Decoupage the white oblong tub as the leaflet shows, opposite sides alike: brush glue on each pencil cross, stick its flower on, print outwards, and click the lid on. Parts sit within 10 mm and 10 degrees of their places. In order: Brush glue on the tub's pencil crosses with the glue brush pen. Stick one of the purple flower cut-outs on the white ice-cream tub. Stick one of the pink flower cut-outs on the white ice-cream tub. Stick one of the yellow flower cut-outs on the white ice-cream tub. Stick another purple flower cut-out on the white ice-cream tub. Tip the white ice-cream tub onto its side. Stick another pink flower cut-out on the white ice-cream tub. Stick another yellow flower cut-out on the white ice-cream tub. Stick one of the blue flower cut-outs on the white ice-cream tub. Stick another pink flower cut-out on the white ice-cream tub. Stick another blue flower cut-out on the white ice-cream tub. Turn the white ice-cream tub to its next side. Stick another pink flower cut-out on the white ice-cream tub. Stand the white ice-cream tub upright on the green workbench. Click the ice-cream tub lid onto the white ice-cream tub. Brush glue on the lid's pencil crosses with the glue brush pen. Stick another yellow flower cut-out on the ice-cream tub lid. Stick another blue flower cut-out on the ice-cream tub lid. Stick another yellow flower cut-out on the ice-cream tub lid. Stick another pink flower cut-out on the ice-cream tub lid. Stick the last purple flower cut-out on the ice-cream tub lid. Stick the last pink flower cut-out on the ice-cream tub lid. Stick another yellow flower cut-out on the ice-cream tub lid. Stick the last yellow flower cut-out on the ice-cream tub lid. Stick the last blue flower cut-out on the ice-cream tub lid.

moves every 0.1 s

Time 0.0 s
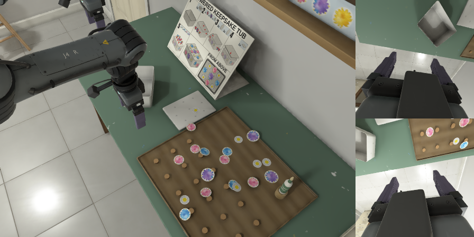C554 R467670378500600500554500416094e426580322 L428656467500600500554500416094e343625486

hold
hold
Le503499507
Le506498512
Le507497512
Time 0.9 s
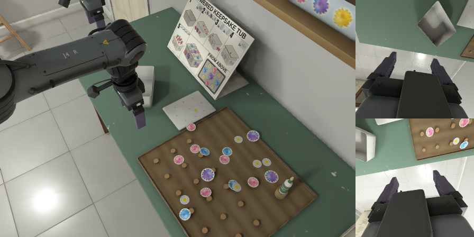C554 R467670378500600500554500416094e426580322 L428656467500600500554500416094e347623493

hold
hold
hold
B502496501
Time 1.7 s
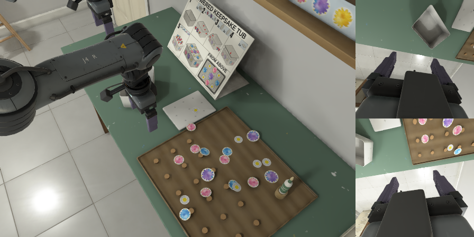C554 R478670374500600500556500417094e436580319 L437656463500600500556500417094e354623487

B521454512
B524449514
B526445515
B527442515
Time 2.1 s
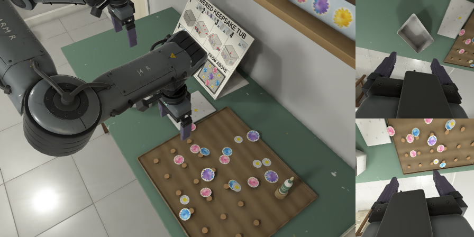C554 R503670367500600500559500419094e462580310 L458656453500600500559500419094e372623475

B527441516
B527442516
B526445515
B524449514
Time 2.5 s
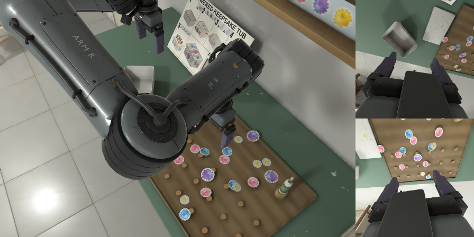C554 R530670360500600500563500422094e492580301 L481656444500600500563500422094e395623461

B522454512
B519460510
B515468509
B510477507
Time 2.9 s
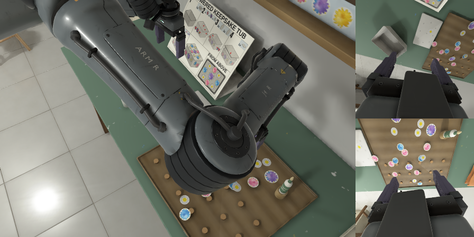C554 R548669356500600500565500424094e513580296 L497656439500600500565500424094e411623453

B506486504
hold
hold
hold
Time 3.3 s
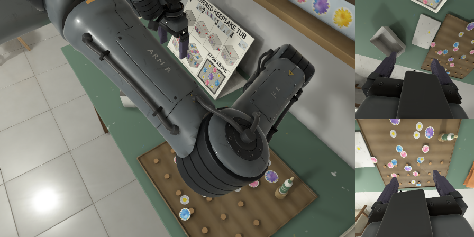C554 R550670356500600500566500425094e517580295 L498656438500600500566500425094e414623451

hold
hold
hold
hold
R500502500 L500502500
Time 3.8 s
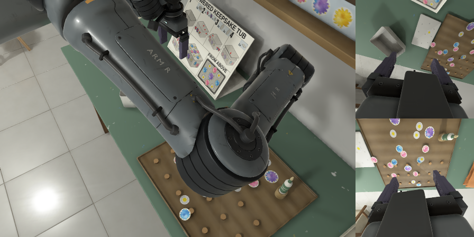C554 R550670356500600500566500425094e517580295 L498656438500600500566500425094e414623451

R500508500e500508500 L500508500e500508500
R500516500e500517500 L500516500e500517500
R499523500e500522500 L499523500e500521500
R500525500e499523501 L500525500e499521499
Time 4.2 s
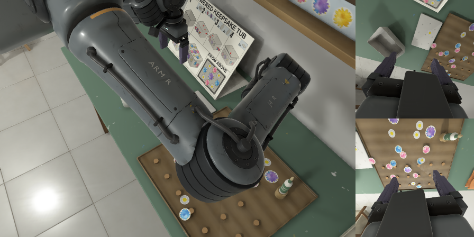C554 R550677356500600500566500425094e517586295 L498663438500600500566500425094e414629451

R501523500e499522501 L500523500e499521498
R500520500e500520500 L500520500e500520500
R500519500e500519500 L500519500e500520501
R500519500e500519500 L500519500e500520500
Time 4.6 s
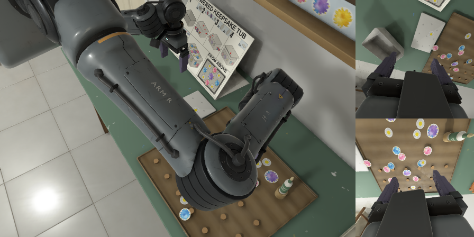C554 R550686356500600500566500425094e517596295 L498673438500600500566500425094e413639451

R500520500e500520500 L500520500e500520500
R500517500e501518499 L500517500e501520501
R500510500e501513499 L500510500e502516502
hold
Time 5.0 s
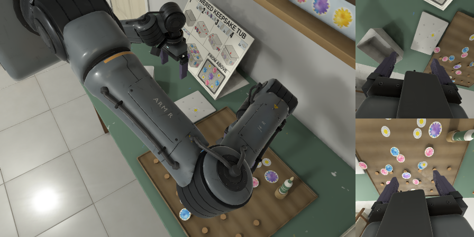C554 R550693356500600500566500425094e517604295 L498680438500600500566500425094e414647451

hold
hold
hold
hold
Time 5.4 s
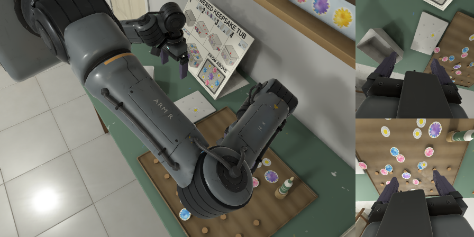C554 R550693356500600500566500425094e517604295 L498680438500600500566500425094e414647451

hold
R499501501501499500500
R498502504502498500500
R498503506502497501500
R497504509503495501500
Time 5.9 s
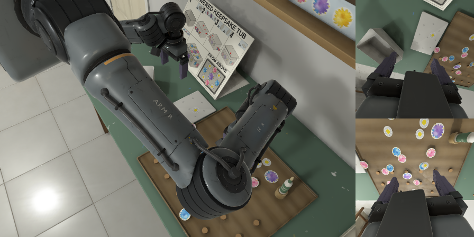C554 R549694357499600502568502427094e517604295 L498680438500600500566500425094e414647451

R496505512505493501500
R495506513507492501500
R494506515508491501500e494508499
R494507518509489501500e492511500
